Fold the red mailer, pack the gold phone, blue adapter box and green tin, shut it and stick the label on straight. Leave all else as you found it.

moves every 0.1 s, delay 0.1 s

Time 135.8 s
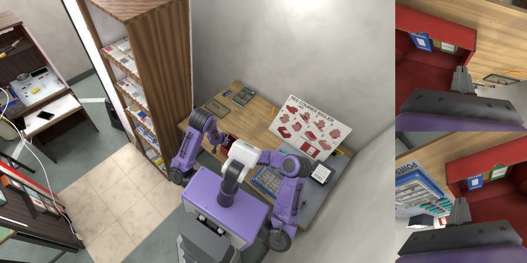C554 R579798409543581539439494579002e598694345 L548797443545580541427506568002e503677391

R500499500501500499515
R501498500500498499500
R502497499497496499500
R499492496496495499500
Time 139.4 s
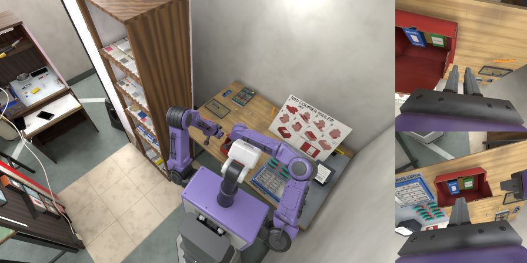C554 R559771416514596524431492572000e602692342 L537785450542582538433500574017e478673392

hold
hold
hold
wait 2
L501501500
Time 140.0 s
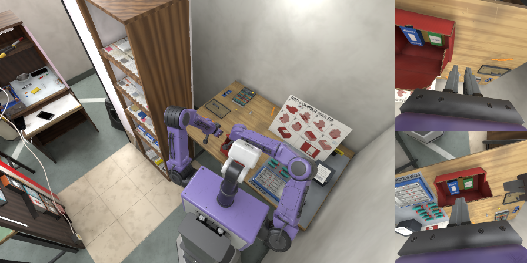C554 R558771416514596524431492572000e602692342 L536785451542582539432500574017e478673392

hold
hold
hold
L513501511500511503500
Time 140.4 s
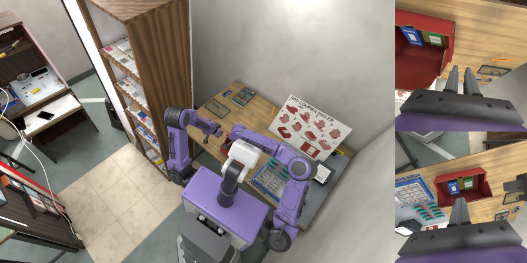C554 R558771416514596524431492572000e602692342 L536785451542582538432500574017e478673392

L525503523500522507500
L532504532501529509500
L532505534501530509495
L533504531501530509500
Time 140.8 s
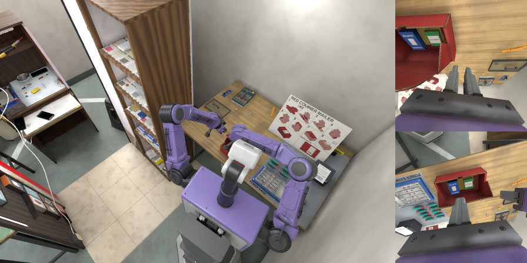C554 R559771416514596524431492572000e602692342 L547787460544586525459494591015e469686409

L534505525500530509485
L537507516500530509500
L540510508501530509500
L542511498501531509500
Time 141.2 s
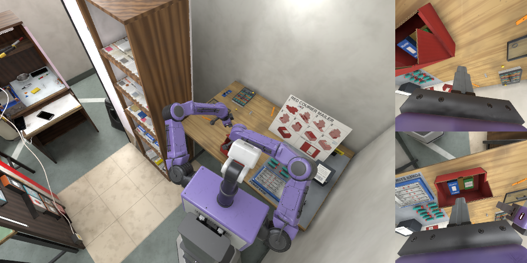C554 R558771416514596524431492572000e602692342 L558788467541591511491492599000e470699420

L542513491501531509500
L540514485500530509500
L538516482500530509500
L534519478501530509500e542524502
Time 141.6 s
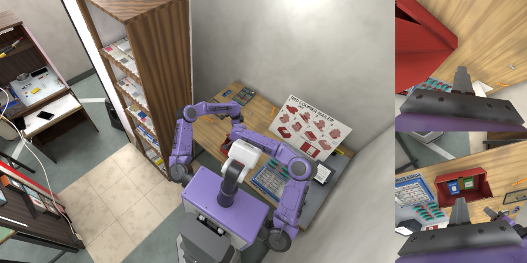C554 R558771416514596524431492572000e602692342 L572793463531595498531492595000e486709425

L531522475501530509500
L525524472501530509500
L520526471500528509500
L512529476500520506500
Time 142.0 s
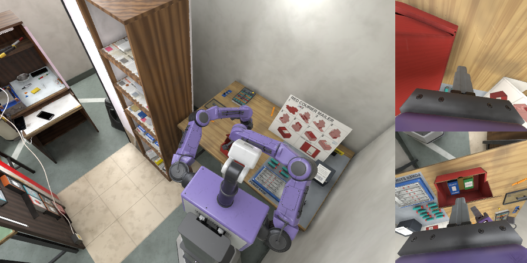C554 R558771416514596524431492572000e602692342 L583801454517598489565498576000e502718425

R501501501501500499500 L504530482
R501502501503500498500e500500500 L498521489
R502503501504500496500 L494510492
R503504502505500494500 L493502494
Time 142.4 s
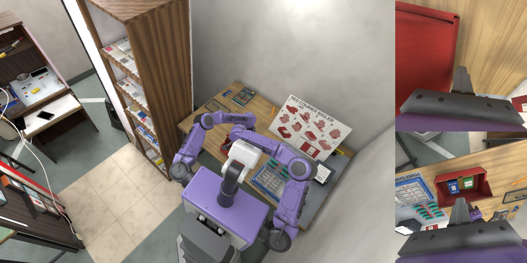C554 R558771416516595527431491572000e602692342 L584810447511599487574500567000e507722424

R503504502505500494500 L494500495
R502503502504500496500 L496500497
hold
L499500499
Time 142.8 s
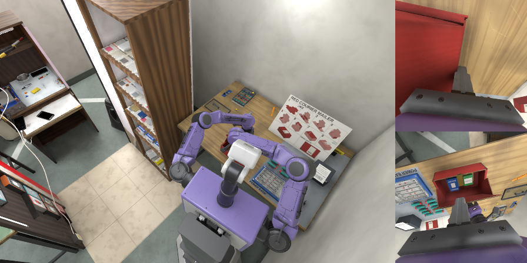C554 R559771416521592532431492571000e600690341 L583810446512599488574500567000e505721425

hold
hold
R502505501503500496500
R501508501507500493500
R500512500508500491500
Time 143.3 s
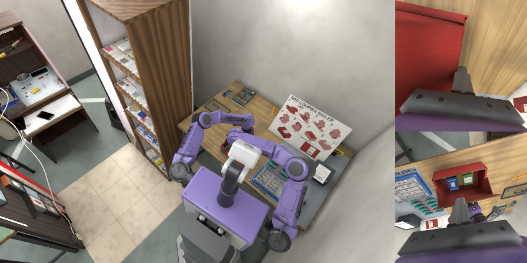C554 R559772416524591533430492571000e599690341 L583810446512599488574499567000e505721425

R500513501508500491500e482496501
R500516500506500493500
R500518500505500494500
R499522500
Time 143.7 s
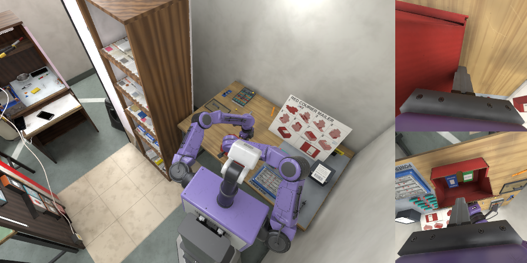C554 R557775415532585542430492571000e592687340 L583810446512599488574499568000e505721425

R498525499500500499500
R498529498497500503500
R498532499495500506500e507516514
R499534499494500507500e512520515
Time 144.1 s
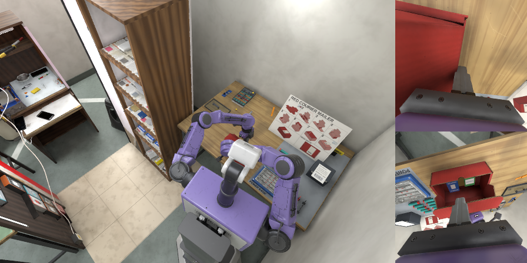C554 R556784414532585541430493571000e588689343 L583810446512599488574500567000e505720425

R501535500493500508500
R503535502492500509500
R503532503492500509500 L500500500
R500516500 L503500502
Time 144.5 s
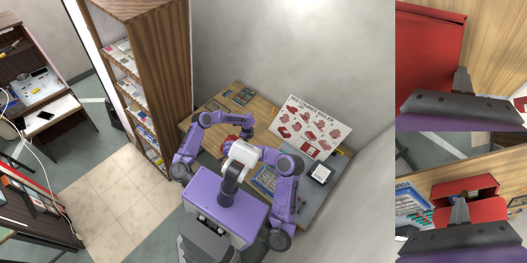C554 R557798414522592532430492571000e594699349 L582810446512599487574500567000e505721425

R496500496 L506497504
R495492495500500500500 L505486504
R497492497e501497498 L502474502
R499495499e502499499 L494470498
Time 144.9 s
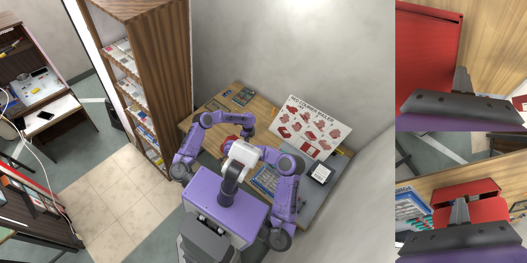C554 R555797413520593530431492571000e595699349 L584808447512598487574500567000e507721424

Re501500500 L486474492
L478480488
L474485485e470481502
R501502502 L479494488
